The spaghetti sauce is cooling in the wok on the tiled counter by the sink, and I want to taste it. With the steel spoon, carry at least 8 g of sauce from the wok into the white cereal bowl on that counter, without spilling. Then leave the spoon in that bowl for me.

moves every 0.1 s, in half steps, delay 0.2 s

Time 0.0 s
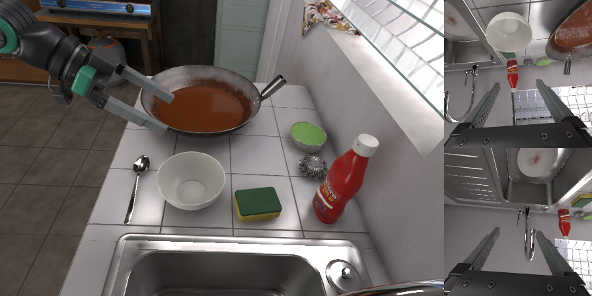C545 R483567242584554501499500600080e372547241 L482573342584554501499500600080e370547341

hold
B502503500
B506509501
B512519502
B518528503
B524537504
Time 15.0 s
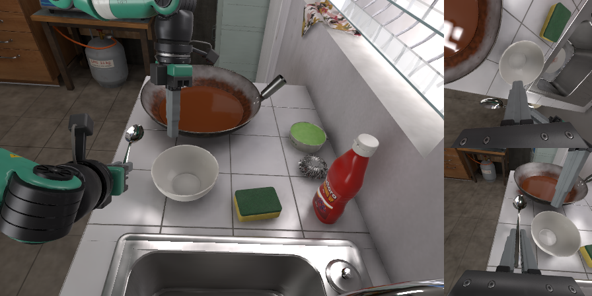C545 R460600333499564576600500501009e406549307 L481593350499593464558471424000e427537396

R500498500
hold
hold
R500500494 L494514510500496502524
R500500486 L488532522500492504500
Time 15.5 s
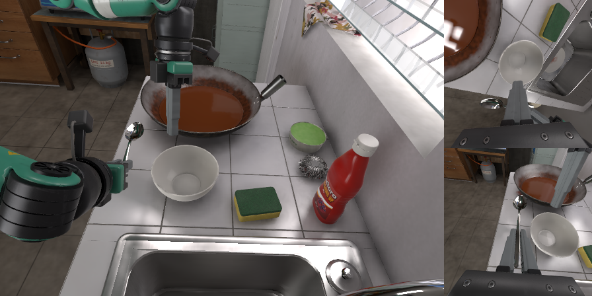C545 R460599333499564577600500501009e406549307 L481593350498593464558471424000e427537396

R500500476 L482550534500486506500
R500500468 L478562540500484506500
R500500466 L478560540500484506500
R500500468 L482556534500486506500
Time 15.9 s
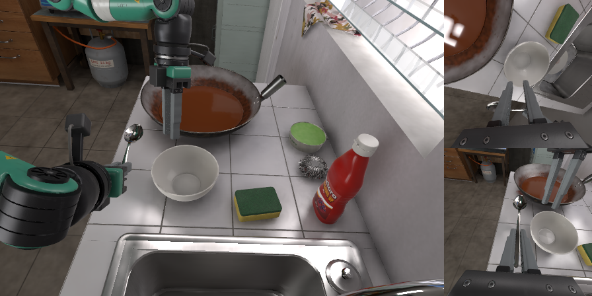C545 R460599331499564577600500501009e407549307 L479598354498593463562472426024e426539398

R500500476 L488558514
R500500482 L492566494
R500500490 L496570480
L498566474
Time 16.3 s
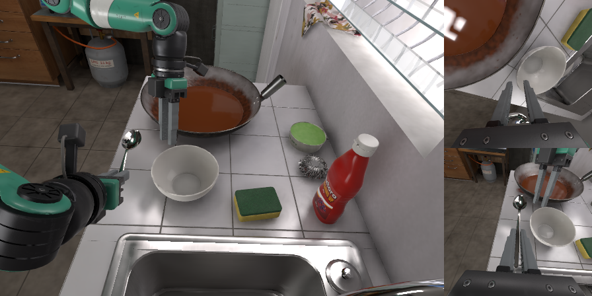C545 R460599326499564577600500501009e409549305 L477609358498593463568474431024e422541400

L498554480
L496538486
L488522502
L482510514
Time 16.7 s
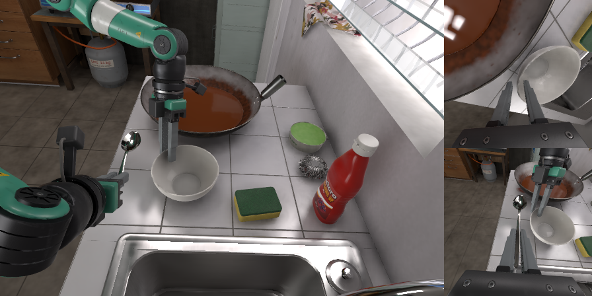C545 R460599325499564577600500501009e409549304 L476617354497593463568474431024e425539398

L472504528
L466502536
L462502540
L462502538
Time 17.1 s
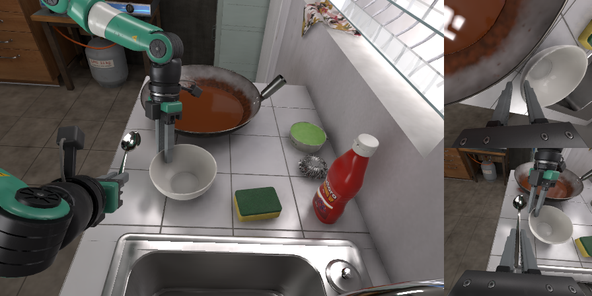C545 R460599325499564577600500501009e409549304 L473619357498593463568474431024e423541399

L466502534
L472502528
L480502520
L486502512
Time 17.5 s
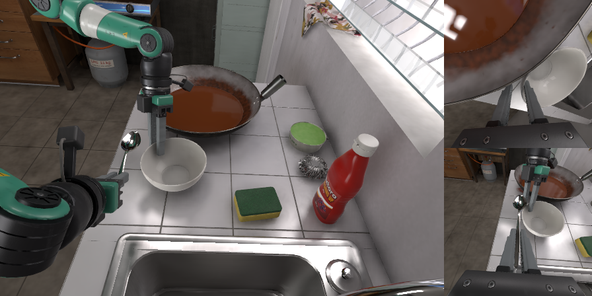C545 R460599325499564577600500501009e409549304 L467619363498593463568474431024e414546404

L492502508
hold
hold
hold
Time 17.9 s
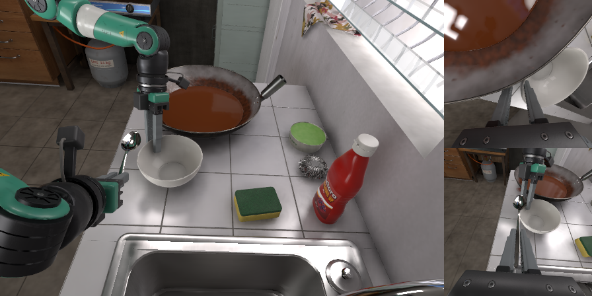C545 R460599325499564577600500501009e409549304 L466619364498593463568474431025e412546405

L494500506
L490500508
L488500512
L488502512
L494498508
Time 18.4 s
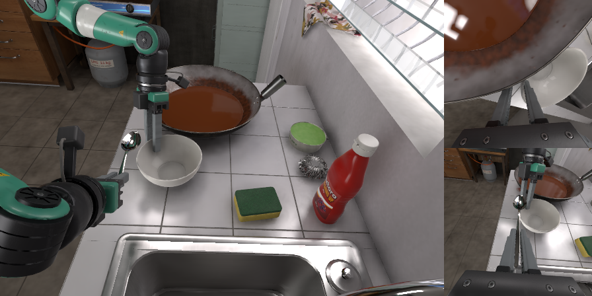C545 R460599325499564577600500501009e409549304 L465619365498593463568474431024e411547405

L500492502
L506474506
L508454512
L508426524
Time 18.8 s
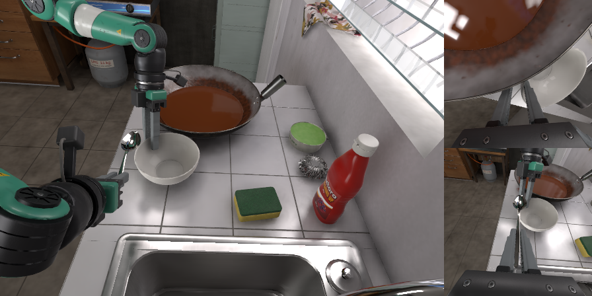C545 R460599325499564577600500501009e409549304 L464619366498593463568474431024e410547406

L504406536
L500400540500498498500
L492406542498494496500
L483420556496490488500
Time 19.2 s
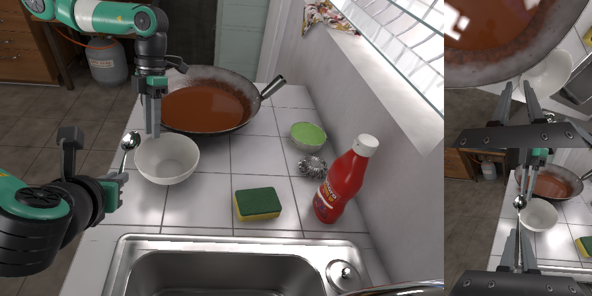C545 R460599325499564577600500501009e409549304 L465607370498593463568474431024e408548408

L473434576494484482500
L465448596492480478500
L459460608490478476500
R502500506 L459468616490476472500
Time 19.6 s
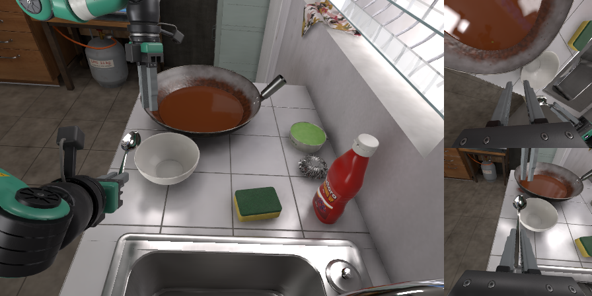C545 R460599325499564577600500501009e409549304 L463596378505592462569469435024e402549410

R506500516498504500500 L457474618490476472500
R516498542494508500500 L459480620492474470500
R527496572492514500500 L459486618492474472500
R539494604488520500500 L461490610494476474500
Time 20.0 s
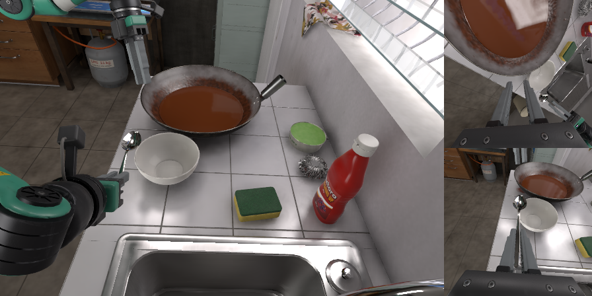C545 R460599327500565576600500500009e408549305 L456589397525587458571454447024e383551411

R549494631486524500500 L467494596494480476500
R555492647486528500500 L475496570496486482500
R558492657486528502500 L486500546498490488500
R558492661486530502500 L492500524
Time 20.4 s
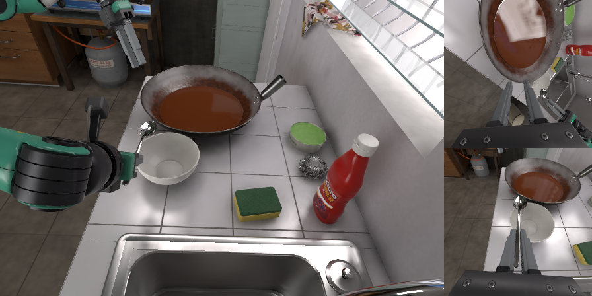C545 R466599343507571570600501490009e404550311 L450587414543581459570442458024e377550404

R560492663486530502500
R560494665486530502500
R558494663486528504500
R552500649488526504500
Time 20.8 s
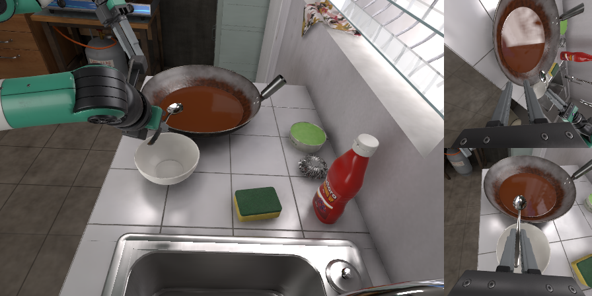C545 R474598364515576563597501477009e406550315 L449587418547579460569439461024e378550403

R545506628490522502500
R531514590492516502500
R519520556
R510516528
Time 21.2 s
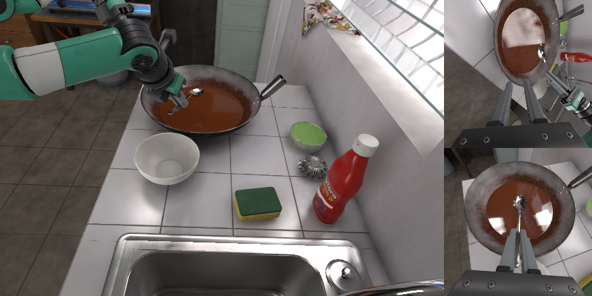C545 R484599390522582553592500462009e419545328 L449587418547579460569439461024e377550403

hold
R502504504500502500500
hold
hold
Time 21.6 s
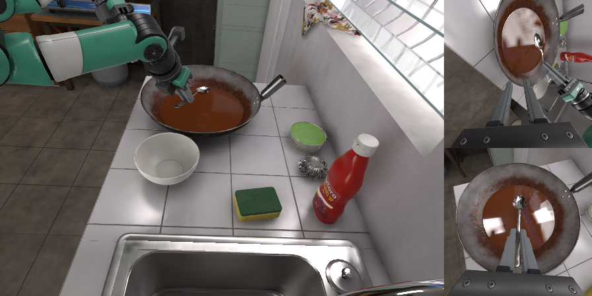C545 R485601395523583552591500459009e421543331 L449587418547579460569439461024e377550403

hold
R508532508502500498500
R516562516504500498500
R518588520506500496500
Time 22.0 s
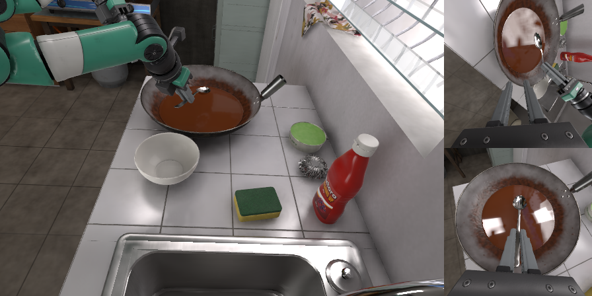C545 R485601395523583551591500459009e421543331 L449587418547579460569439461024e378550403

R514592516506500496500
R506574508506500496500
R504548502504502496500
R502524498
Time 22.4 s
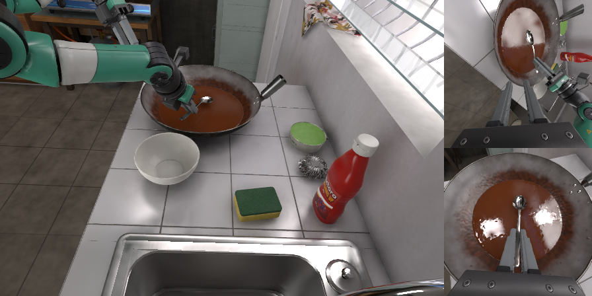C545 R488614399524581554591500459009e426540334 L449587418547579460569439461024e377550403

R502504498504502498500
R502468502512500494500
R500432502522500490500
R498418500528498486500
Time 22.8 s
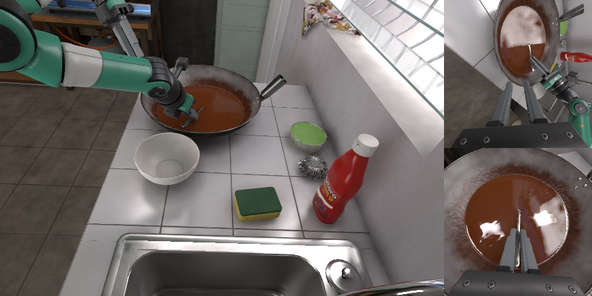C545 R488618399526579556591500458009e428538336 L449587418547579460569439461024e377550403

R498422500530500486500
R498444500524500488500
R500464500518500492500
hold
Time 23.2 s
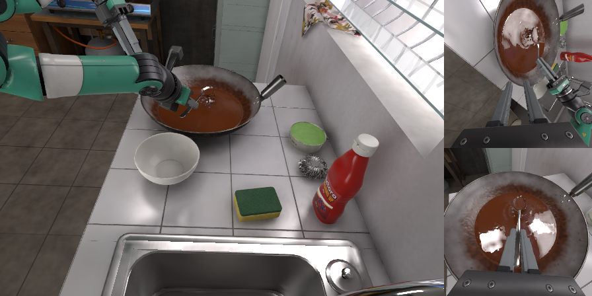C545 R488606399531568567591500458009e419545328 L449587418547579460569439461024e378550403

hold
hold
hold
hold
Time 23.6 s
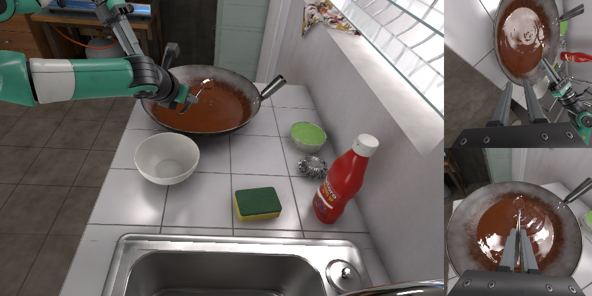C545 R488604399532564570591500458009e418545327 L449587418547579460569439461024e378550403

hold
hold
R500500502
hold
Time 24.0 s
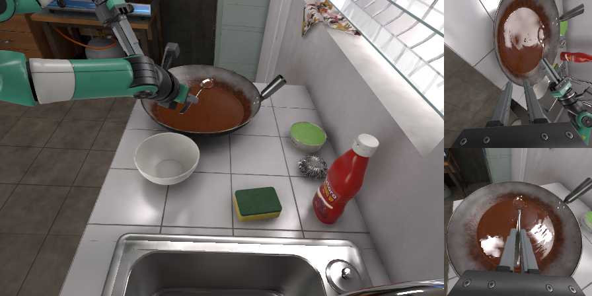C545 R488603399532564570591500458009e418545327 L449587418547579460569439461024e378550403

hold
R500500500
R498500494
R494500478
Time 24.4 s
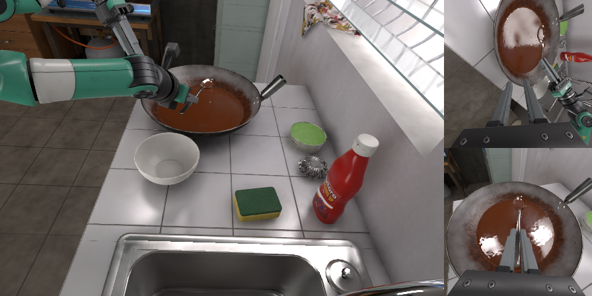C545 R488604399532564570591500458009e418545327 L449587418547579460569439461024e378550403

R486500456
R477500420
R467500388
R459500360498500502500
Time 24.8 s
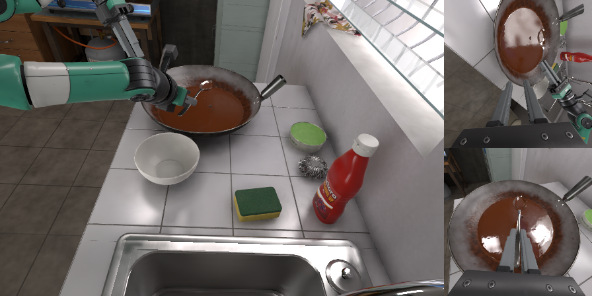C545 R487604395532564570591500458009e416546325 L449587418547579460569439461024e378550403

R454498346496500502500
R450496337494500502500
R450496333494500502500
R450498333492500504500
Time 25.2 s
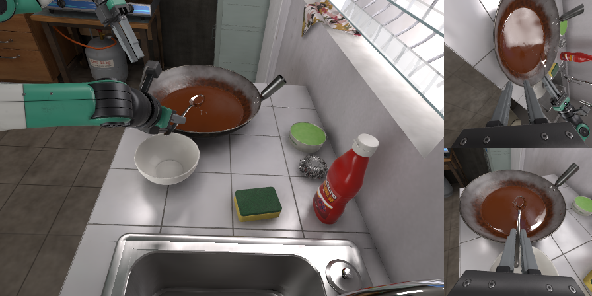C545 R481603373532565569591500458009e406550316 L449587418547579460569439461024e378550403

R452500337492500504500
R455506354492500504500
R461512376
R473516412500500500500
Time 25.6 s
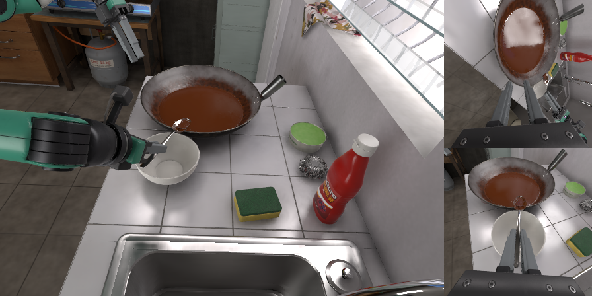C545 R472603344531568566591500458009e395551312 L449587418547579460569439461024e378550403

R483520444502500500500
R490516472502500506500
R496508488502500518500
R498500498500504540500
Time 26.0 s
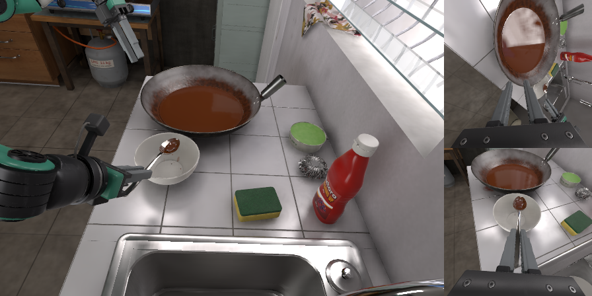C545 R469605333531568566591500458009e395551312 L449587418547579460569439461024e378550403

R500494502499506562500
R500490504499512580500
R502488504499516590500
R500488506499522592500
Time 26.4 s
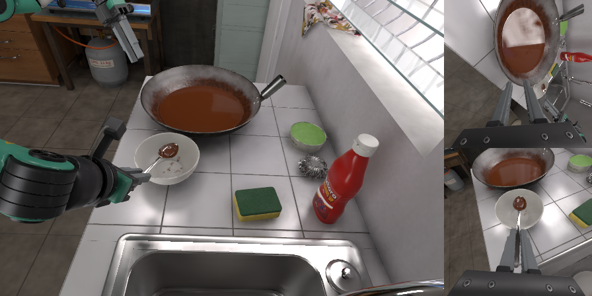C545 R468605333512574566586525456009e405550309 L449587418547579460569439461024e377550403

R502488508497528594500
R502488512497534592500
R504488514495536590500
R504488514495538582500
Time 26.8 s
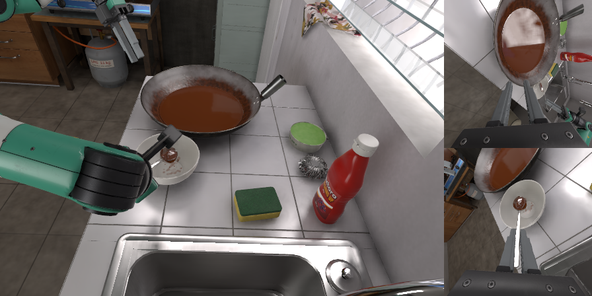C545 R469604334483573566556562445009e423544305 L449587418547579460569439461024e377550403

R504490512495536572500
R504492510495528552500
R502496506498518532500
hold
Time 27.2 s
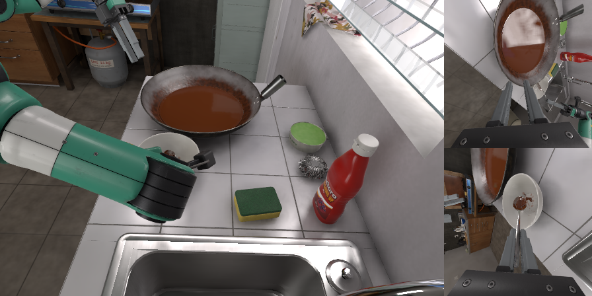C545 R469602336467564569515576437009e438535303 L449587418547579460569439461024e377550403

hold
hold
hold
hold
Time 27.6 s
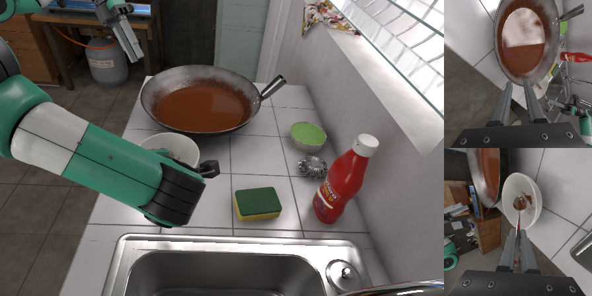C545 R469602336466563570508576436009e440533303 L449587418547579460569439461024e378550403

hold
hold
hold
hold
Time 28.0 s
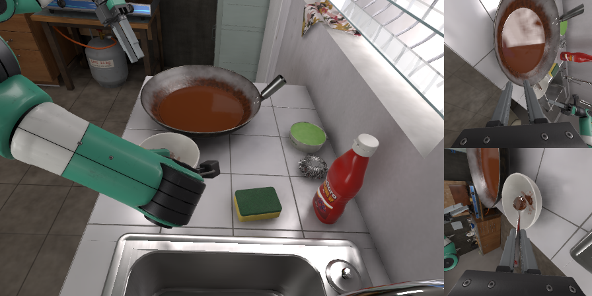C545 R469602336466563570508576436009e440533303 L449587418547579460569439461024e378550403

hold
hold
hold
R500494498500494492500
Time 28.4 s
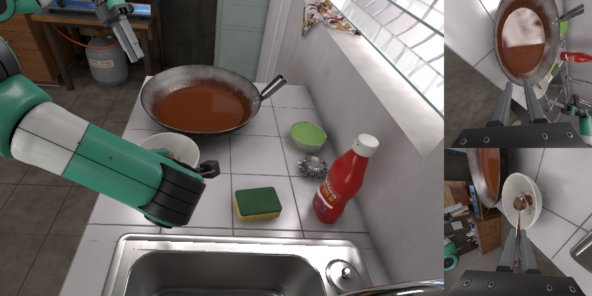C545 R469602336466563570508576436009e440533303 L449587418547579460569439461024e378550403

R500488496500488480500
R496490490502476456500
R494498488505466434500
R492504486505460416500
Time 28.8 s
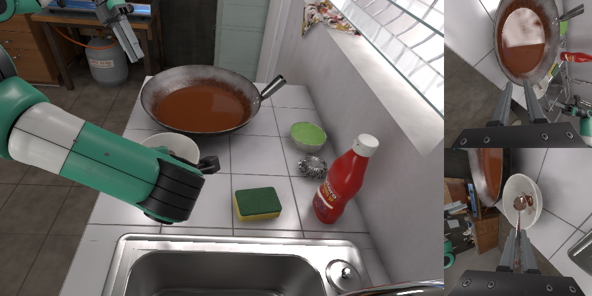C545 R470601336467565569515575436009e439535303 L449587418547579460569439461024e378550403

R494508486505458406500
R494510488503462400500
R496512490503468396500
R498514492501474396500
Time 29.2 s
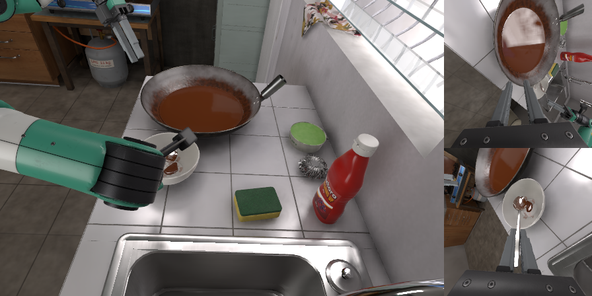C545 R469602334485574565559560446009e424544306 L449587418547579460569439461024e378550403

R502512500501480400500
R508506520501488418500
R516498546501494440500
R525490582
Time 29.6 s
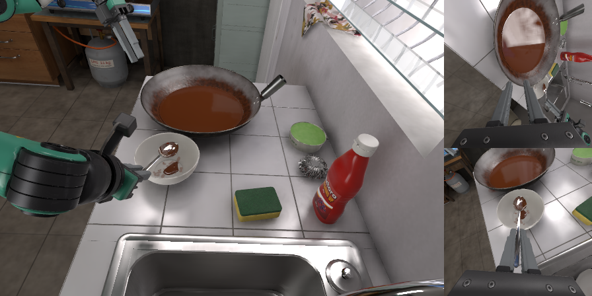C545 R469604333521572567589514458009e400550310 L448587418547579460569439461024e378550403

R535488616500498484500
R541488640500500494500
R544490654498500498500
R544490660494500502500
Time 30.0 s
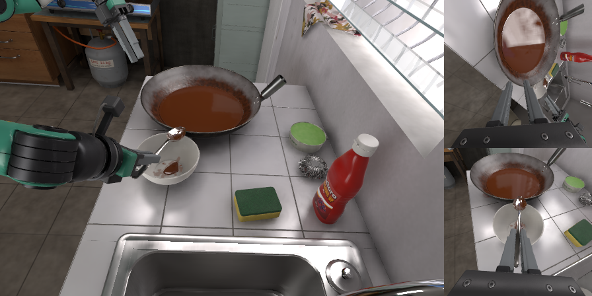C545 R473603346530569566591500459009e395551312 L449587418547579460569439461024e377550403

R544490664490500506500
R544488664486500508500
R542490662480500510500
R539494644476500512500
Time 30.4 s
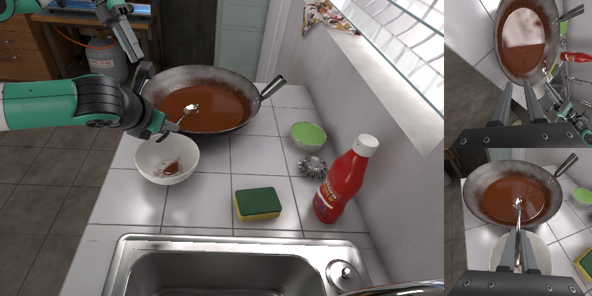C545 R481602373529573562591500459009e406550317 L449587418547579460569439461024e377550403

R533496620476500512500
R521498580482500510500
hold
hold
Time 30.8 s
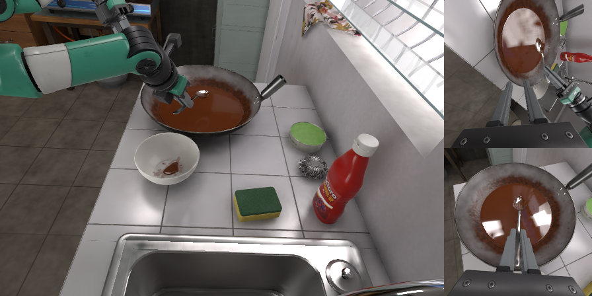C545 R486602392525581554591500459009e417546326 L449587418547579460569439461024e377550403

hold
hold
hold
R504530508504502498500
